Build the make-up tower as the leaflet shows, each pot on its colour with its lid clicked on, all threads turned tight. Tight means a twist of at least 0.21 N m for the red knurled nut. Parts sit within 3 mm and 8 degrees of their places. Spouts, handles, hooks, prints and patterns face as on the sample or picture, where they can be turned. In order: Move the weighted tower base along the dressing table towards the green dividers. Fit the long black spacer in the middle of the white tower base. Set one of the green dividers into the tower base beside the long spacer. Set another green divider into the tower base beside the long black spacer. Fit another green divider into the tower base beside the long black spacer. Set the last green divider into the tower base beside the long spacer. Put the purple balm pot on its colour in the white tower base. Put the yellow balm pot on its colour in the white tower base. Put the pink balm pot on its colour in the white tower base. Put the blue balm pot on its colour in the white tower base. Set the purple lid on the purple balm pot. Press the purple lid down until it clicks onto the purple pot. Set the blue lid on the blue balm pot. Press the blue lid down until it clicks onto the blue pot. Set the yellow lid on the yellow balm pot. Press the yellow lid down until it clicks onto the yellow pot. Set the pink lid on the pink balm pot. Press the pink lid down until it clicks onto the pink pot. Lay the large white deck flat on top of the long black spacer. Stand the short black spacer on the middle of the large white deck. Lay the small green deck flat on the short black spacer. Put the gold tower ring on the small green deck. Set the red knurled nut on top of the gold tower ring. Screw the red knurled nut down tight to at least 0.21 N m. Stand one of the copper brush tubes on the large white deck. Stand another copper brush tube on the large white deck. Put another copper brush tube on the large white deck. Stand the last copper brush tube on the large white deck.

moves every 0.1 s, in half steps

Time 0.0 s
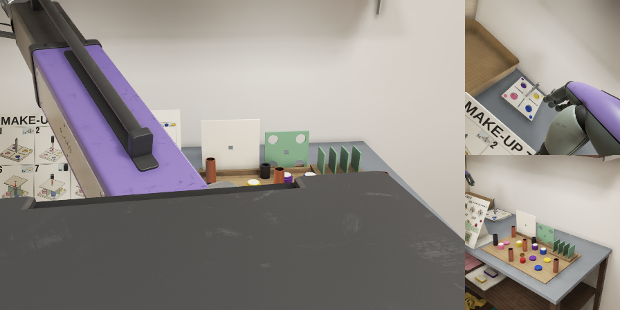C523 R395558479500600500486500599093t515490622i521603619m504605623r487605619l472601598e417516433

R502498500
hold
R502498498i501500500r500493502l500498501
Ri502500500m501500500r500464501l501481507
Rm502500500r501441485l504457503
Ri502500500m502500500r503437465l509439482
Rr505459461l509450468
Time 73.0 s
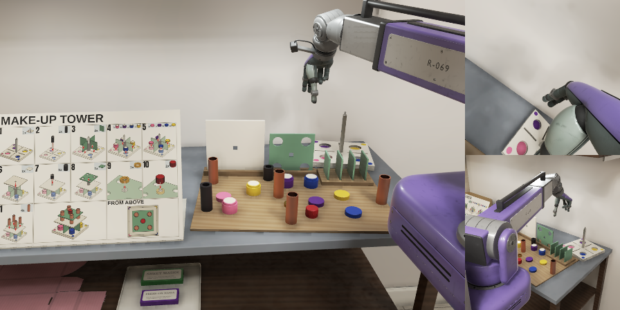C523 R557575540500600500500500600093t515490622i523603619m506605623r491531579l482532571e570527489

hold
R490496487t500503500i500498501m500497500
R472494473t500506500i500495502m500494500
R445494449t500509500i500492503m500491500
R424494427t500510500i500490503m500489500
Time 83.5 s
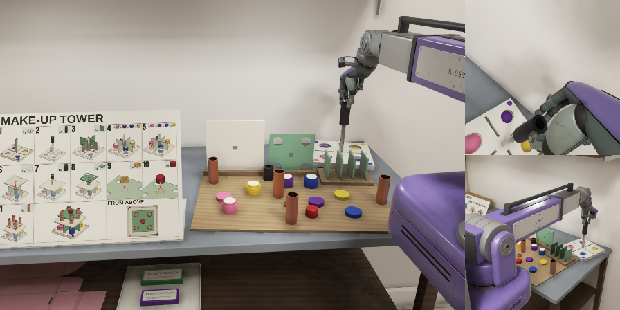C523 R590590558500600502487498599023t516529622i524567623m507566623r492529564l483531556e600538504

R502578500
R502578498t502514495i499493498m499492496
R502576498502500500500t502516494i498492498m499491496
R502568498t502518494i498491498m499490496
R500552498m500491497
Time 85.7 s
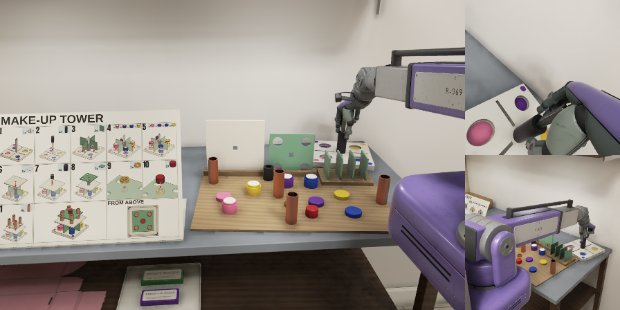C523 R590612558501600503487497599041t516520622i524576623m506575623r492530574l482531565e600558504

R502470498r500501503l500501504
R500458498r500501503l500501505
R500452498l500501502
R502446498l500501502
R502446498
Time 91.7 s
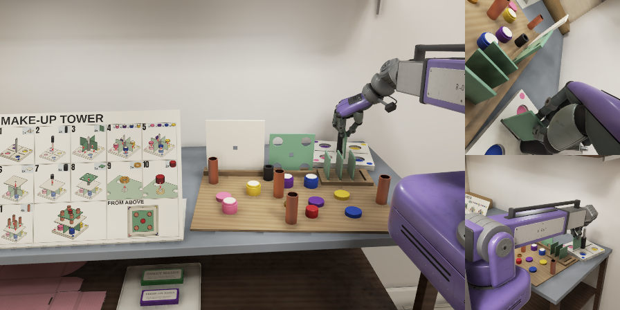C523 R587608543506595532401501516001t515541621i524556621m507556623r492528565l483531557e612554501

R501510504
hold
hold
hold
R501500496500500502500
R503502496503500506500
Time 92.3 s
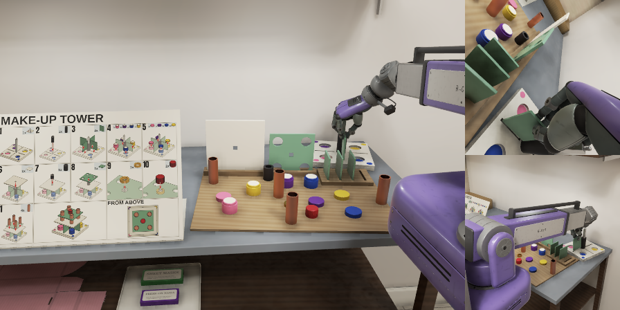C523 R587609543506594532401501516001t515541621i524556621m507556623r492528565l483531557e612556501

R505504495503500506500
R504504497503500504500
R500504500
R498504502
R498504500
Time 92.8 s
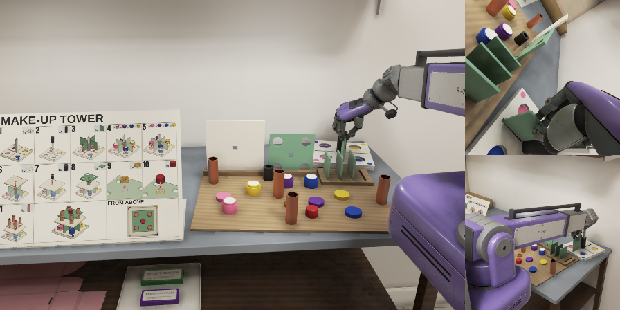C523 R587610543503594534401497516001t515541621i524556621m507556623r492528565l483531557e614558501

R499504494
R501504496498500500500
R504502501492500501500
R505502509486500504500
R504502512484500504500
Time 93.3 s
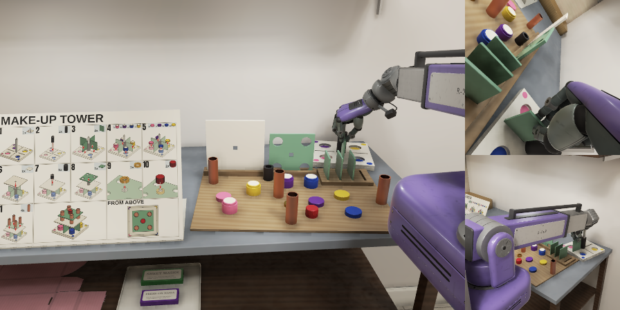C523 R587612544502596529401497516001t515541621i524556621m507556623r492528565l483531557e614559503

R503506508
R502508502
R502508500
hold
R502498498
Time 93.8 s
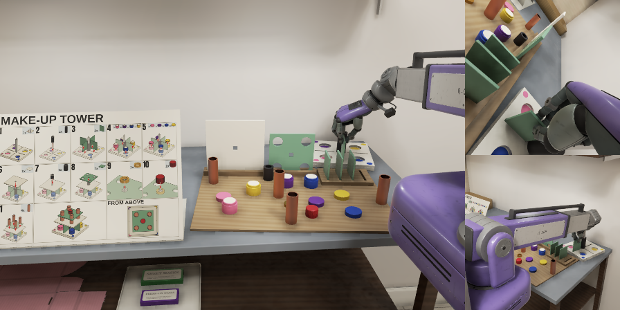C523 R587613545501597525401497516000t515541621i524556621m507556623r492528565l483531557e615560506

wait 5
R500498500t501511496m499492496r500501498
Rt500508497i499496499m499494497r500500498
Rt500503499i500499500m500498499r500500499
Rt500500499i500501500m500501500r500500501
Rt500499500
Ri500503500m500501500
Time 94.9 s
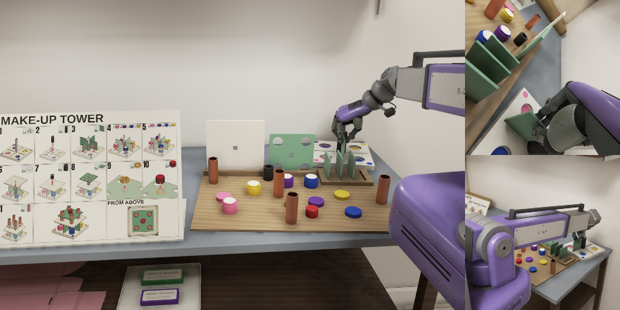C523 R587613545501597525401497516004t515539622i524558622m506557623r492529565l483531557e614560506

Rt500499500m500501500
Rt500498500m500503500
hold
R502496498t500497500m500503500r500500502l500500502
Rt500496500i500502501m500502500r499500503l500500505
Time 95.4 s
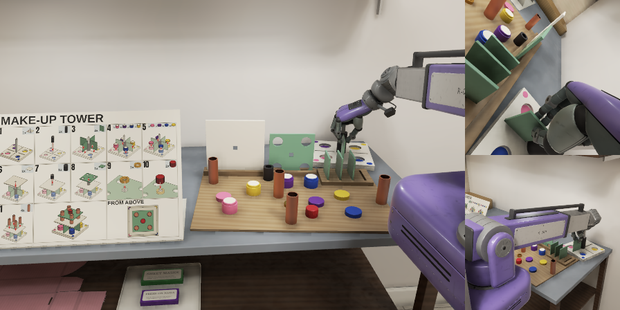C523 R587613545501597525401497516009t515536622i524560622m506561623r492529566l483531558e614560506

Ri500503501m500502500r499502509l500500509
Ri500502501l500500506
Rr500501506l500500506
Ri500499500r500501503l500500504
Ri500499500r500501503l500500504
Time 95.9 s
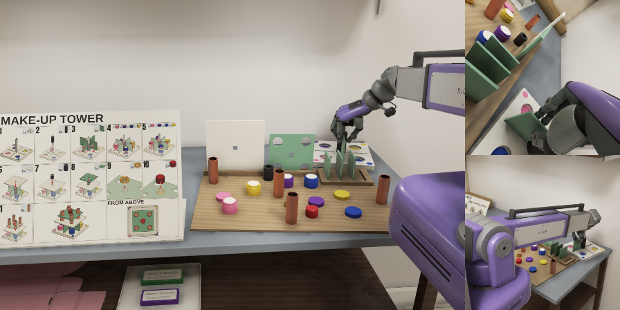C523 R587613545501597525401497516014t515534622i524562623m506562623r492531576l482531567e615560506

hold
Rl500501502
Rr500500501l500501502
hold
R502494500l500501502
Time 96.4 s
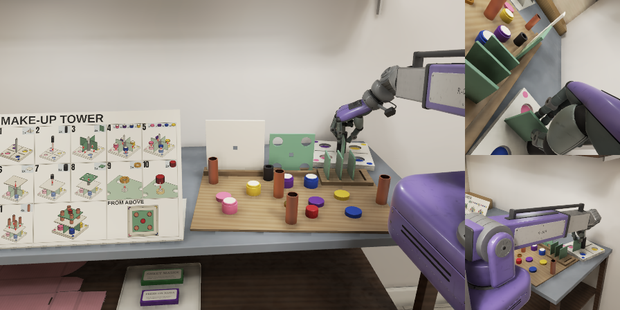C523 R587613545501597525401497516014t515534622i524562623m506562623r492531578l482532570e615560506

R502484500l500501501
R502472498
R499466496
R500470488498500500500
R500480470496496499500
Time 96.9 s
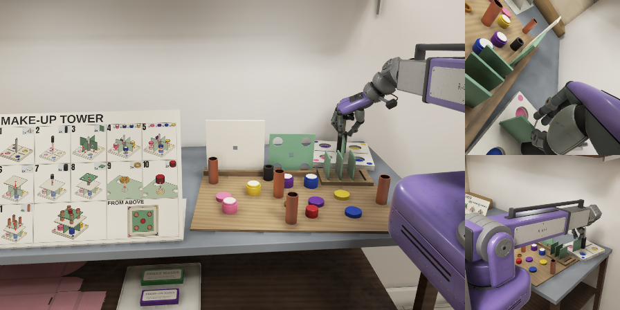C523 R587607544501597525401497516014t515534622i524562623m506562623r492531578l482532570e614555506

R499488446494494499500
R495492416490490499500
R495496398486488500500
R494500396486486498500
R496506410488488498500
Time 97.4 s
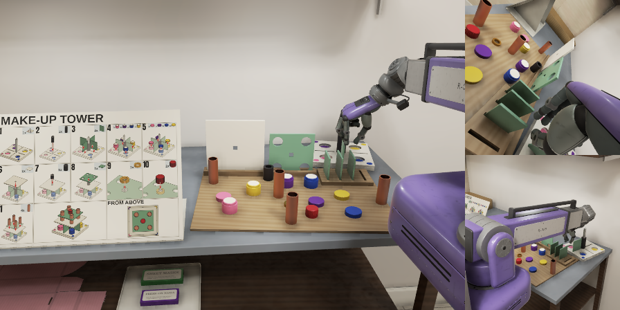C523 R586606521501599516400500507014t515534622i524562623m506562623r492531578l482532570e614552492

R498508438492492499500
R498508466494496501500
R498504484
hold
hold
R502500500
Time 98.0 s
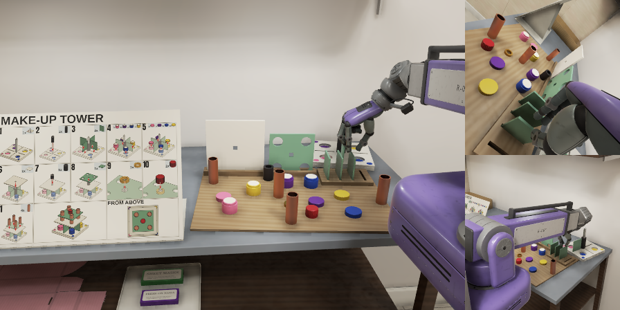C523 R585607515501599512400500504014t515534622i524562623m506562623r492531578l482532570e613553486

hold
hold
hold
R502500500
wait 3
R500512500
R500524500
R502530498
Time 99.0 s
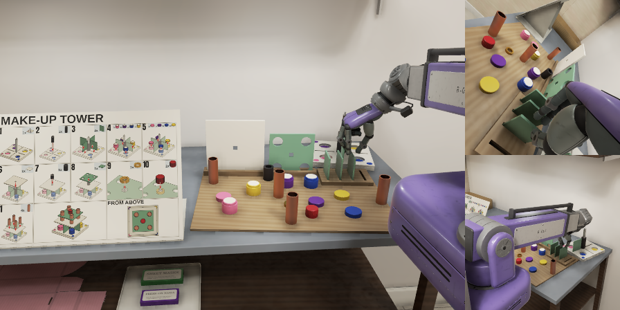C523 R585610515500599512400500504014t515534622i524562623m506562623r492531578l482532570e613556487

R502524498t500501500i500498499m500499500
R502516498t500504500i500495499m500495500
Ri500497499
Rt500504500i500499500m500495500
Rt500503500i500499500m500495500
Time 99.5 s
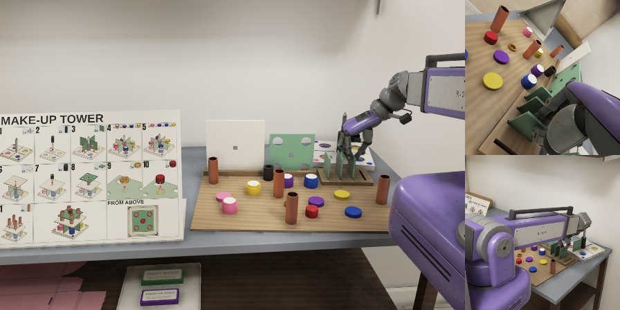C523 R585614515500599512400500504006t515537622i524558622m506557623r492531578l482532570e613559486

Rt500503500i500496499m500495500
Rt500501500i500495499m500497500
Rt500499500i500495499m500501500
Rt501504499i499499500m500497499r500500499
Rt501510496i499498499m499495497r500499496l501499498
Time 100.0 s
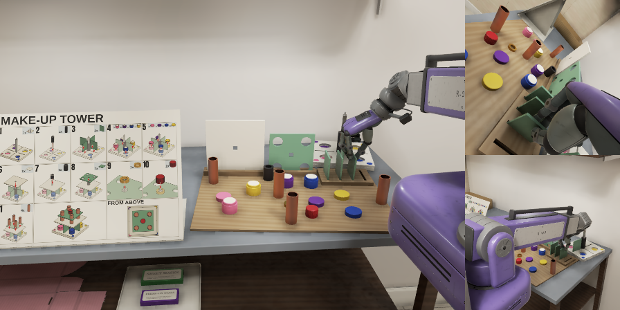C523 R585614515500599512400500504003t515537622i524554621m507555623r492531578l482532570e613559486

Rt502516494i498496499m499492497l501499496
Rr500499496l502499496
Rt502513495m500493497r500499496l502499496
Ri499494498r500499496l502500496
R502492500r500499496l501499496
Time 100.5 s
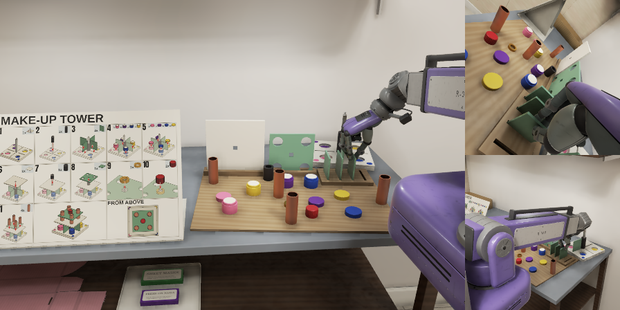C523 R585614515500599512400500504001t515539622i523555621m507554623r492530573l483531564e613559486

R502478500r500499496l501499496
R502466500r500499496l500499496
R504464497
R521470505t501512495r500499496
R545482520r500499496l500501498
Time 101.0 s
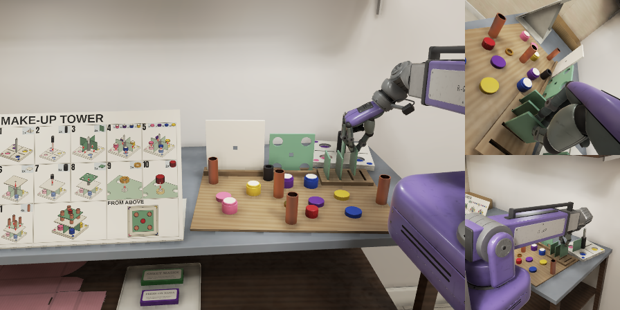C523 R587607515501599512400500504001t515539622i524555621m507554623r492529569l483530559e615553487

R563490550498504500500
R567494584496506501500
R563496613494508501500i499495499m499492496r500500497
R553498626494508501500
R545498629494508501500
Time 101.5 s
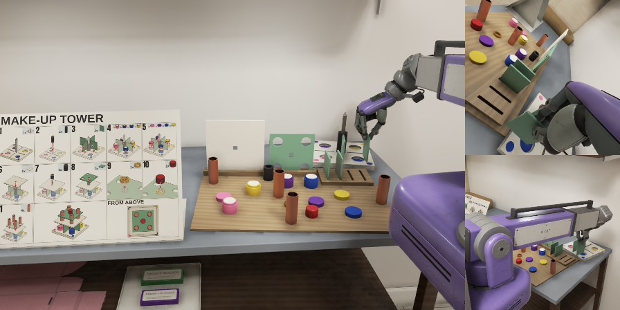C523 R602606537500600508400499509000t515539622i524555621m507554623r492528565l483531557e627553509

R541498630496508499500
R530500623496508499500
R509502614496508501500
R474504592
R432508567500504500500
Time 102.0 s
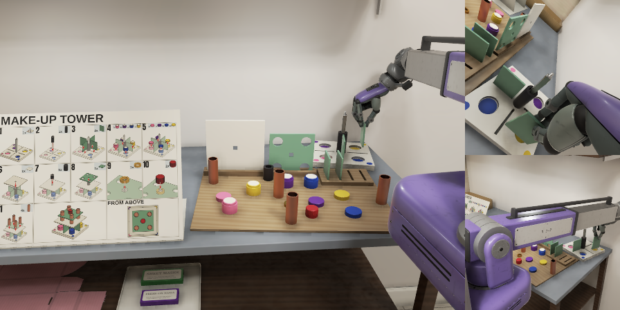C523 R607607564500600503401500515000t515539622i524555621m507554623r492528565l483531557e631554539

R416510539
R432508517
R460504505
hold
hold
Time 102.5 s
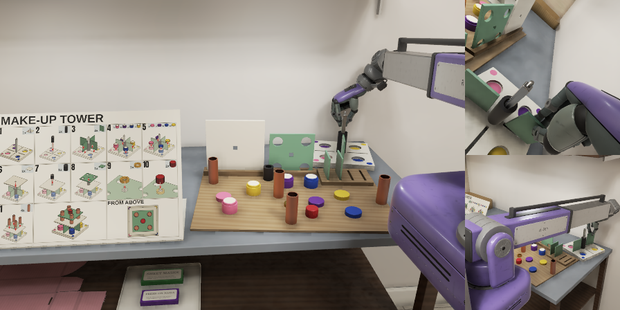C523 R592609573501600503401500516000t515539622i524555621m507554623r492528565l483531557e619556545

hold
R500498498
hold
hold
R499496496
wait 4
R501500496
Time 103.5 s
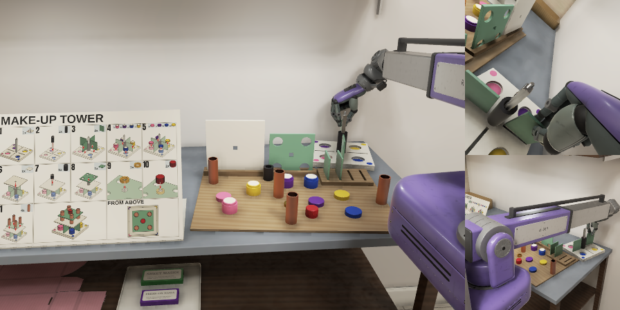C523 R592609572500600504401500516000t515539622i524555621m507554623r492528565l483531557e619555545

R501502494500500502500
R501502494
R500504498
R498504502
R498504502
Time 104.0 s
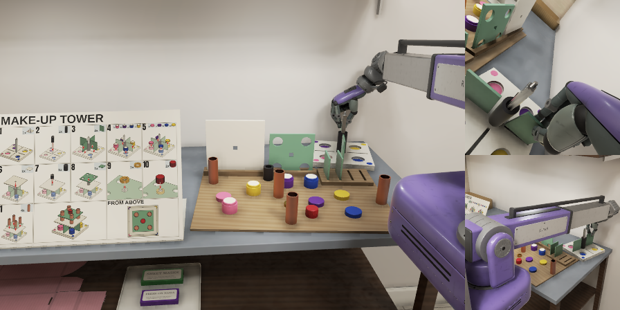C523 R592610572500600504401499516000t515539622i524555621m507554623r492528565l483531557e619557544

R500504502
R502504502
R502504498506500499500t500513495i499496499r500501498l501500500
R501504490512500498500
R498502486516500498500
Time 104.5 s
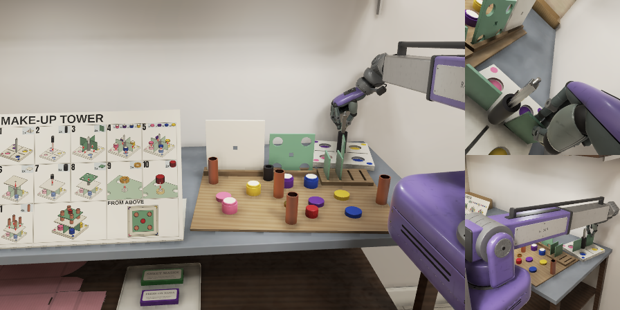C523 R592612572500600506401499516000t515539622i524555621m507554623r492528564l483531557e619558543

R498504486512500498500
R499506492506500499500
R501508496
R502504498
R502498498
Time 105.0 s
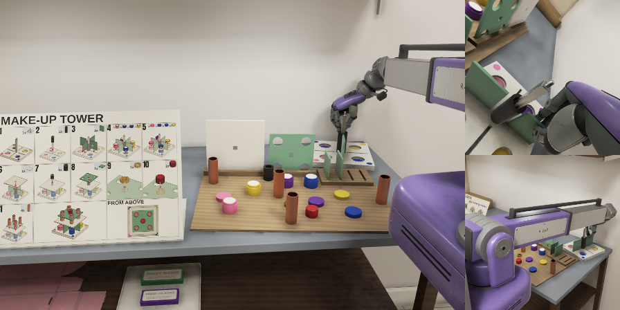C523 R591613571501599513401499516000t514539622i523555621m507554623r493529564l483531556e618560539

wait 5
R502496498
Rt500509496i500498499m499494497
Rt500503499i500499500m500498499r500500499
Rt500499500i500501500m500501500r500500501
Rr499500500
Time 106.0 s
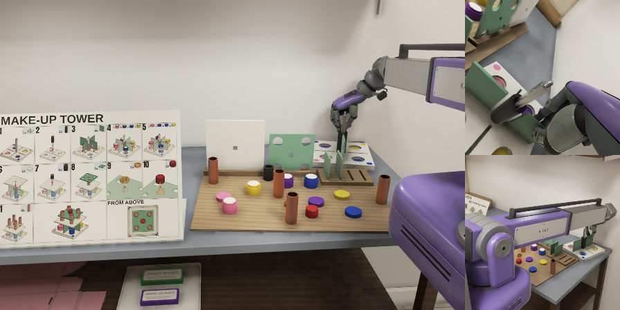C523 R591613571501599513401499516003t515537622i524555621m507555623r493528565l483531556e618559539

Rt500499500i500501500m500501500r500500499
Ri500501501m500501500r500500499
Rt500497500i500503501m500503500
Rt500495500i500505501m500506500r500500503l500500502
Rt500496500i500505501r499500503l499500508
Rt500498500m499504500r499501508l499500507
Rl499501510
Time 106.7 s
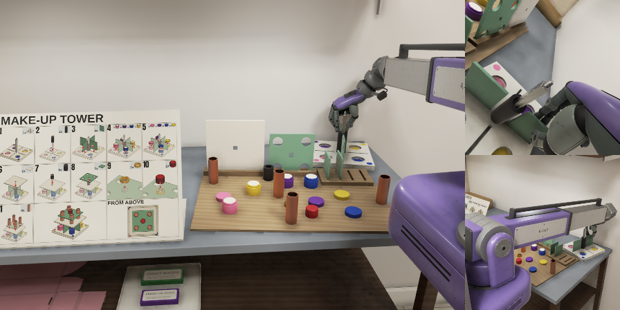C523 R591613571501599513401499516014t514533622i524561623m507562623r492529569l482530562e618559539

hold
Rr500501503l500501505
Rr500501503
Rl500501502
Rr499501502l500501502
Rr499501502l500501502
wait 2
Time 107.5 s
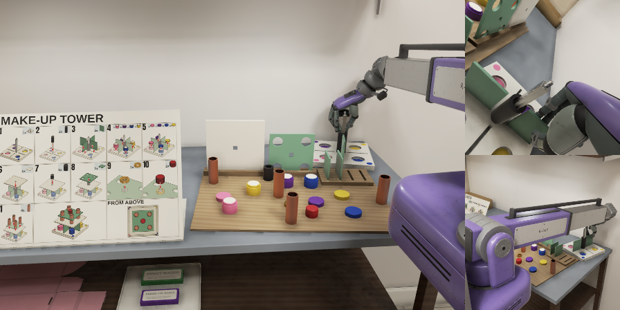C523 R592613571501599513401499516015t514533622i524562623m506562623r491531578l482532571e618559539

Rl501500501
R502496498
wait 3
Rt501504500i500496499m500496500
Rt501505500i500495499m500494500
Ri500496499
Rt500504500i500499500m500494500
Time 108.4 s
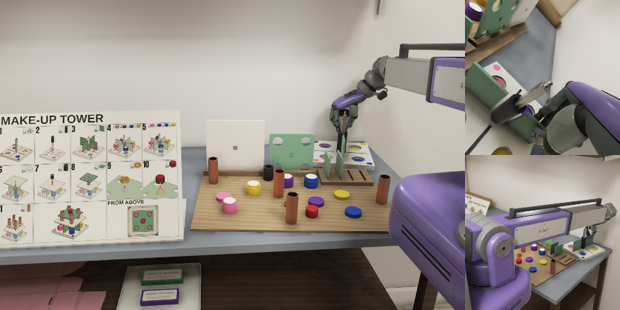C523 R592613571501599513401499516007t515536622i524558622m506558623r491531578l482532571e619559539

Rt500504500i500498500m500494500
Rt500504500i500496499
Rt500499500m500499499
Rt500502499m500498498
Rt501508497i499499500m500494498r500500499l501500499
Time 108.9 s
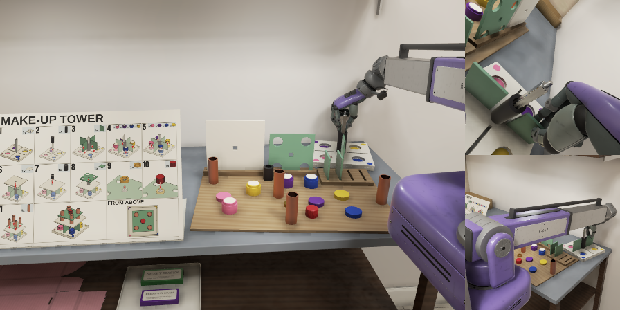C523 R592613571501599513401499516003t515536623i524555621m506554623r491531578l482532571e619559539

Rt501514495i499498499m499492497r500499496l501499497
Rt502517493i499495498m499491496l502499496
Rr500499496
Rt502515494r500499496l502500496
Rm499491496r500499496l502500496
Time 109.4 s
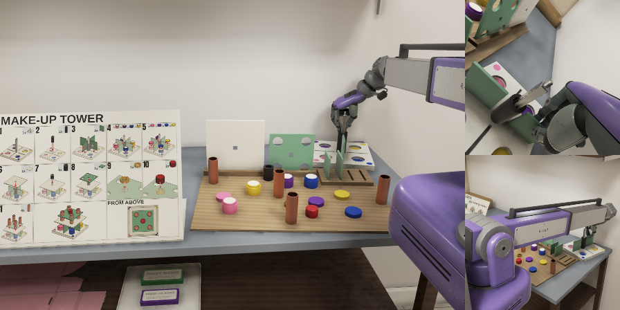C523 R592613571501599513401499516000t515539622i524555621m507554624r491530574l483531566e619559539

Rr500499496
Rr500499496l501499496
hold
Rr500499496l500500497
Rr500499496l500500498
hold
Rr500500496l501501498
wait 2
Rr500500497
R502496498t501511496i499496499m499493497r500500498
Rt500504499i500499500m500498499r500500499
